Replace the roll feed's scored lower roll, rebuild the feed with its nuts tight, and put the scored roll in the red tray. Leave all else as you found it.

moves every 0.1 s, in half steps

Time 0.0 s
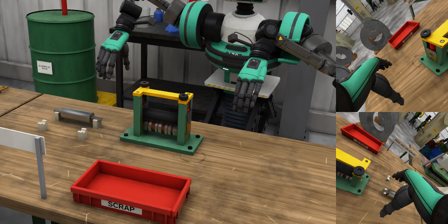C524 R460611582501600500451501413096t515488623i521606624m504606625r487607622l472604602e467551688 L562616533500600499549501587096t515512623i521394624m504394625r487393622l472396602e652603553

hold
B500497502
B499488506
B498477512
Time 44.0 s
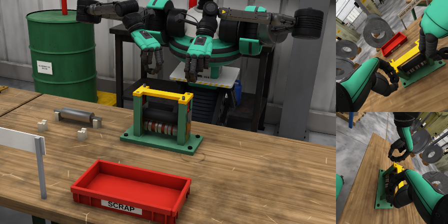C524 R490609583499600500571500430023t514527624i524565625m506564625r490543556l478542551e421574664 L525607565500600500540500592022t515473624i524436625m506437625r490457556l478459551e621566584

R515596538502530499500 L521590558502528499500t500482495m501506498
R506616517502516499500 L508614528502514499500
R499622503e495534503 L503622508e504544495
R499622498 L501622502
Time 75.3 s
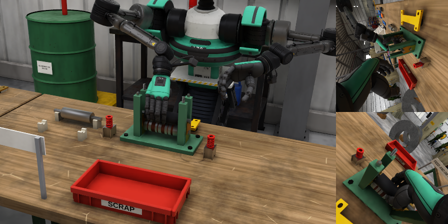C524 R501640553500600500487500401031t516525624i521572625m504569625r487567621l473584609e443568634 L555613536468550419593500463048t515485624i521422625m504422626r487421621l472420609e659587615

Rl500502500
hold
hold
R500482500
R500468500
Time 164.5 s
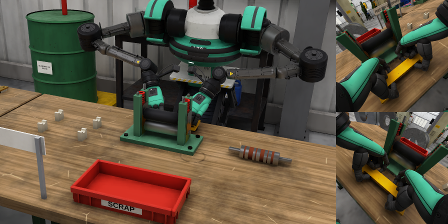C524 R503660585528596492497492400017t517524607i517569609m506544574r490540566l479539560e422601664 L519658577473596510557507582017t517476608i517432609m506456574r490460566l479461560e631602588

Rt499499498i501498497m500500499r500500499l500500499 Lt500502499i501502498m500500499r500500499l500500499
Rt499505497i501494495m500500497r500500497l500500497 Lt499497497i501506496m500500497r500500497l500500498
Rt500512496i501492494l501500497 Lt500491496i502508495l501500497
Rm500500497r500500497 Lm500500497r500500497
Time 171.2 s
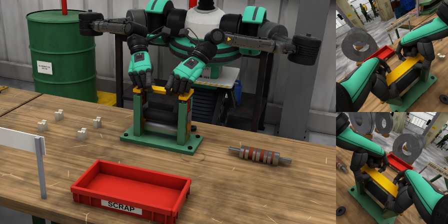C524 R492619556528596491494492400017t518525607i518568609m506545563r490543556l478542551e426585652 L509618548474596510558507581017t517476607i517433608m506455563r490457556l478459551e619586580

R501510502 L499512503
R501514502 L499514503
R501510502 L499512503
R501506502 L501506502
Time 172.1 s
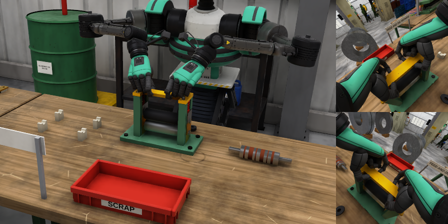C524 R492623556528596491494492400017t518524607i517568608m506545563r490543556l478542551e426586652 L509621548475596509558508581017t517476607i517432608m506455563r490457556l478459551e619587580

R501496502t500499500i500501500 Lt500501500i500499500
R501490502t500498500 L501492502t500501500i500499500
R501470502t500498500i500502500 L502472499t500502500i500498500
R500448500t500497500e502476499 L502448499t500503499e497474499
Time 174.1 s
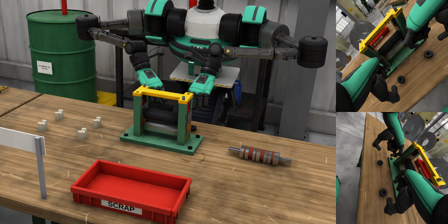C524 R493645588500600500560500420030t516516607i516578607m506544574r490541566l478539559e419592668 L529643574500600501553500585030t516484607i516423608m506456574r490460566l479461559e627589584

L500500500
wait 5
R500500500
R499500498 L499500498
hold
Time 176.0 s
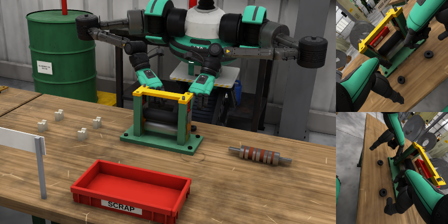C524 R493644588501600500560500420030t516516607i516578607m506544574r490541566l478539559e419592668 L529643574500600501553500585096t515511623i523395624m506397626r490460566l479461559e627589584

hold
Rt500500501i500501502m500500501 Li500499500
Rt501496508i500506510m499501512
Rt501487515i502517517m499513534
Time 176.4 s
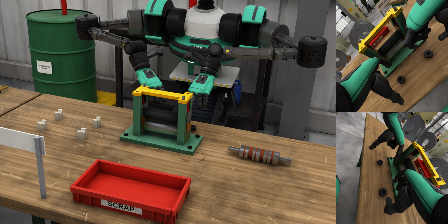C524 R493644588501600500560500420034t517514612i516582615m506543581r490541566l478539559e419592668 L529643574500600501553500585096t515512623i524394624m506394625r490460566l479461559e627589584

Rt499478515i506523514m499541547
Rt500477508i505517506m501555537
Rt499485501i504506500m501548516
Rt499493499i503503499m501528502
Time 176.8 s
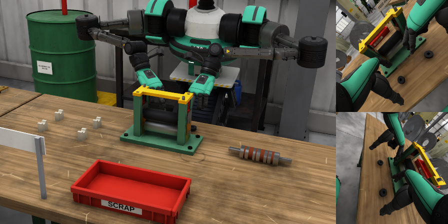C524 R493644588501600500560500420096t516489623i521600626m506599626r490541566l478539559e419592668 L529643574500600501553500585096t515512623i524394624m506394625r490460566l479461559e627589584

hold
hold
hold
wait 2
R500502500t500509501i501496500m500495500 L500502500t500491501i500507501m500505500
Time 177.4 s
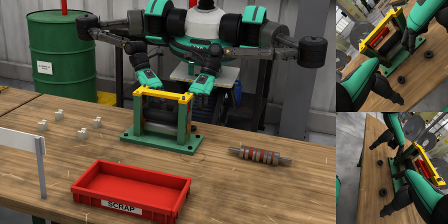C524 R493645588501600500560500420096t515488623i523603625m506606625r490541566l478539559e419592668 L529643574500600501553500585096t515512623i524394624m506394625r490460566l479461559e627589584

R502504499t500514501i501491500m500490500 L499504498t500486501i500513501m500510500
R502506499t500515501i500490500m500488500 L499506498t500485501i500514501m500512500
R502504499t500513500m500488500 L499506498t500487500i500512500m500512500
R502504499t500513500i500493499m500488500 L498508501t500487500i500512500m500512500
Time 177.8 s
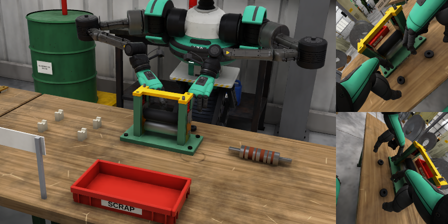C524 R493646588501600500560500420071t515506624i523592626m506592625r490541566l478539559e419592668 L528644573500600501552500585069t515494624i524412626m506408625r490460566l479461559e627589584

R502504499t500514500i500490500m500488500 L498506501t500486500i500511500m500512500
R500506500t500507500i500489500m500488500 L499506498t500494500i500511500m500512500
R500506500t500504500i500488500m500489500 L499506498t500496500i500505500m500511500
R501504497t500502500i500495500m500495500 L499508498t500498500i500504500m500505500
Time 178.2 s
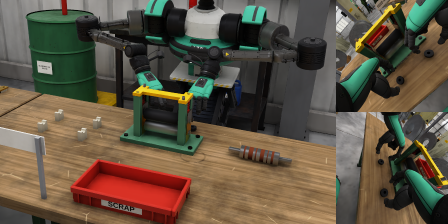C524 R494647587501600500560500420047t515516624i524578626m506577625r490541566l478539559e420593668 L528646573500600501553500585047t515484624i524423626m506423625r490460566l479461559e626590584

R502504499i500495500m500496500 L497508499t500497500i500502500m500503500
R502508499t500501500i500498500m500499500 L497508499t500499500
R502516499t500508499i500494499m500495499r500500499l500500499 L499512498t501492499i499506499m500506499r500500498l500500499
R502532499501500502500t500502500i500498500m500499500r500500501l501500500 L499528498t500498500i500502500m500501500r501500500l501500500
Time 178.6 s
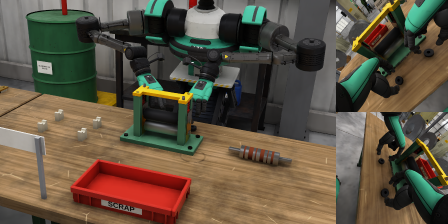C524 R494650587500600500560500420038t515520624i523573625m506574625r490541565l478539559e420593667 L528648573500600500553500585037t515479624i523427625m506427625r490460565l479461559e626591584

R502544499i500501500 L497544499t499500500i500499500r500500501l500500501
R500542500r500500501l500500501 L498546501t500503500r500500501l500500501
R500532500t500498500 L500534500t500502500
R500518500m500501500 L500518500
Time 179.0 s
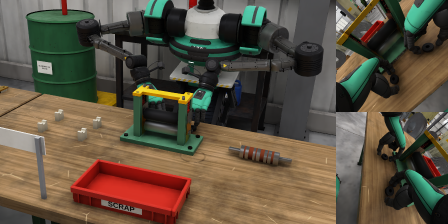C524 R494658587500600501560501420041t515519624i524575625m506574625r490541566l478539560e421597666 L527657572500600501552499585041t515481624i524425625m506425625r490460566l479461560e625595584

hold
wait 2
Rt500506500i500494500m500495500 Lt500494500i500506500m500505500
Rt500511500i500489500m500489500 Lt500489500i500511500m500511500
Rt500512500i500488500m500488500 Lt500488500i500512500m500512500
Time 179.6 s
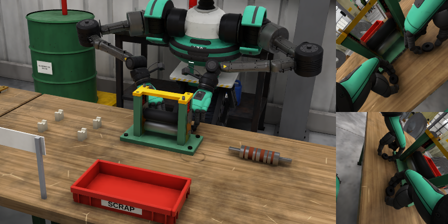C524 R494658587500600501560500420032t515523624i524570626m506570625r490541566l478539560e421597666 L527657572500600501552500585032t515477624i524430626m506430625r490460566l478461560e625596584

Rt500502500i500499500m500499500 Lt500498500i500501500m500501500
Rt500504499i500499499m500500499r500500499l501500499 Lt500496499i499501499m500500499r500500499l500500499
Rt501512496i499495498m500497498r500500497l501500497 Lt501489496i499504498m500503497r500500497l501500497
Rt502517495i499491497m500493497 Lt502484495i499508498m500508497
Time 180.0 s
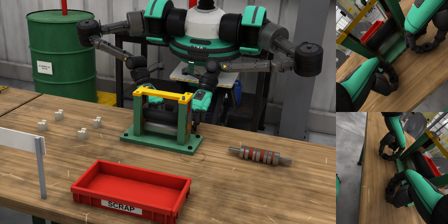C524 R494658587500600501560501420025t515528624i524567625m506567625r490541565l479539559e421597666 L527657572500600501552500585024t515472624i523433625m506433625r490460565l479461559e625596584

Rm500493497r500500497l501500497 Li499508498r500500497l501499497
Rt501515496i499489497m500491497r500500497l500500498 Lt501485496i499510497m500509497r500500497l501499497
Rl500500498 Lr500500497
Rr500500497l500500498 Li499509498r500500497l500500498
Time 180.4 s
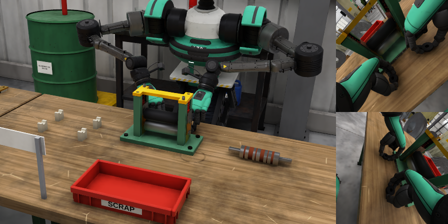C524 R494658587500600501560500420023t515528624i524566625m506566624r490540561l479539555e421597666 L527657572500600501552500585022t516472624i524434625m506434625r490460561l479460555e625596584

Rt501516495i498491498m500493498r500500497l500501498 Lm500507498r500500497l500500498
hold
R500486500r500501497l500501498 L501486502r500499497l500499498
R500462500 L500462500e501478497
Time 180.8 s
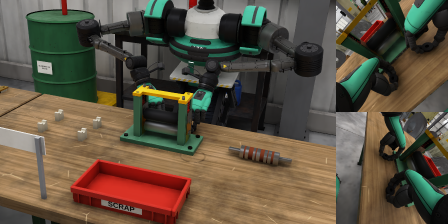C524 R494657587500600501560501420023t515528624i524566625m506566625r491541558l479540553e421597666 L527656572500600501552500585022t516472624i524434625m506434625r490460558l479460553e625596584

R500430500e495470503 L500430500e502464496
R500404500r499501499l500501499e495460503 L500402500499500498500e502458496
R501386502e497458502 L500386500m500508497r499499499l500499499e502452499
R501382502500500500500e499460498 L502382499e500450500
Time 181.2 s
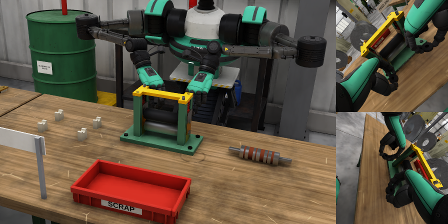C524 R494639587500600500560500420023t515528624i524566625m506566625r490542557l478541552e420590667 L527637572500600500552500585022t516472624i524434625m506434625r490459557l479459552e625587583

R502380499r500501499l500500499e501460494 L501380497500498500500e497452499
R502382499e503460491 L498382497e494454499
R495392484500488500500 L490392478500488500500e478452495
R483412463500470500500 L480416444500472500500
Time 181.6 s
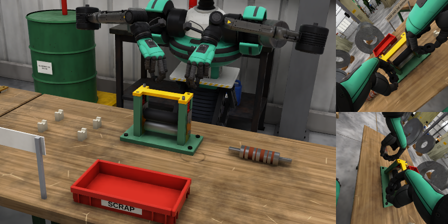C524 R493614586499600500563500422023t515528624i524566625m506566625r490543556l478542551e420581664 L527613571500600500549500587022t516472624i524434625m506434625r490458556l478458551e623577583

R475440447500454500500 L470444417500456500500
R475470442502444499500 L466472407500446500500
R477490450500442500500 L470490417499442498500
R483498463498442501500 L479498438499440498500e429484489
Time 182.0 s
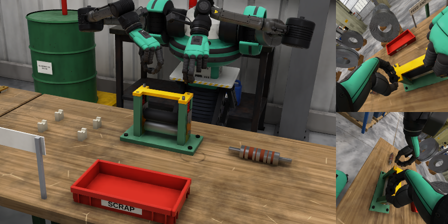C524 R489606574500600501587500451023t515529624i524566625m506566625r490543556l478542551e425581653 L521605553500600501514499599022t516472624i524435625m506434625r490458556l478458551e608572579

R488500474498440501500 L485500455497440499500e432484494
R490500478500440500500 L487500458497438499500e432482498
R489500476500442500500 L487500458497440499500e431472504
R489502476498444501500 L487502461497442499500e432462513
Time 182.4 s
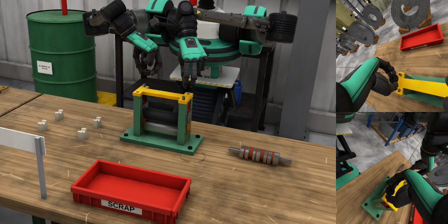C524 R486605569500600501600500493023t515529624i524566625m506566625r490543556l478542551e433582641 L518605543500600501470499595022t516472624i524435625m506434625r490458556l478458551e594567579

R491510482498454501500 L489508469497454499500e447468513
R495522489500472500500 L494522480497472499500e463480509
R498530497500486500500 L499528491500486500500e482492505
L501512497e496500500
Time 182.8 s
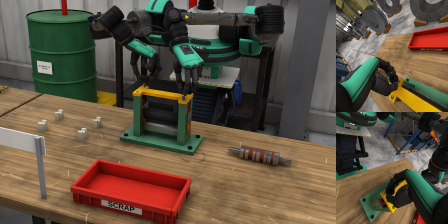C524 R485610566501600501598499517023t515529624i524566625m506566625r490543556l478542551e439584635 L516609538500600500448500585022t516472624i524435625m506434625r490458556l478458551e585563581

R500500500 Le503498501
hold
hold
Lt500485495r500499499
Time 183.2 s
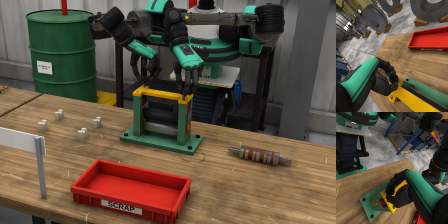C524 R485610566500600500598500518023t515529624i524566625m506566625r490543556l478542551e439584635 L516609538500600500447500585022t516472624i524435625m506434625r490458556l478458551e585562581

hold
L500500500
hold
hold
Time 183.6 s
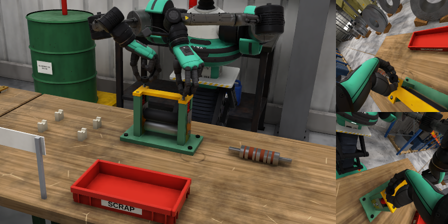C524 R485610566500600500598500518023t515529624i524566625m506566625r490543556l478542551e439584635 L516609538500600500448500585022t515472623i524435625m506434625r490457556l478458551e585563581

R497506499 L498504504
R496514498 L498512504
R497516499 L498514504
R500512500 L499512503
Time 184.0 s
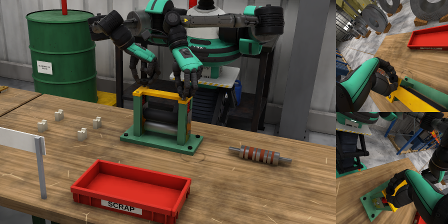C524 R485613566500600500598500518023t515529624i524566625m506566625r490543556l478542551e439585635 L516612539500600500447500585022t515472623i524435625m506434625r490457556l478458551e585564580

R500506500
hold
hold
R497502499501548502500t502515496i499490497 L502502499500548500500
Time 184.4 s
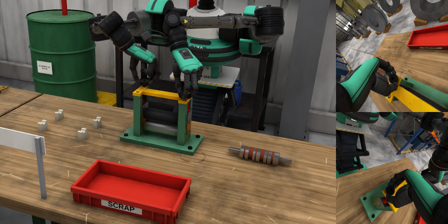C524 R485613566500600500599500514023t515529624i524567625m506566625r490543556l478542551e439585635 L516612539500600500451500587022t515472623i524435625m506434625r490457556l478458551e585564580

R497504499501596502500e436500574 L502504499500596500500
R497504502498616501500 L502502499501614502500e606512498
R496504500500616500500 L500504500503616501500
R497502499499612498500 L499504498503612501500
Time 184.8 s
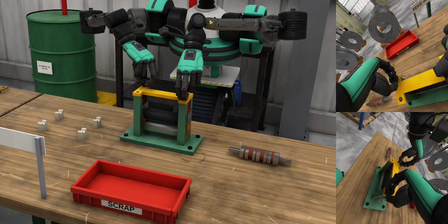C524 R484614566499600501577501436023t516529624i524567625m507566625r490543556l478542551e427583650 L516612539501600500531500595022t515472623i524435625m506435625r490457556l478458551e605566580

R498504501499608498500 L499504498501608502500e565530505
R498504501499604498500 L499504498501606502500
R498502501502602499500 L499504498501604502500
R498502501502600499500 L499504498501602502500
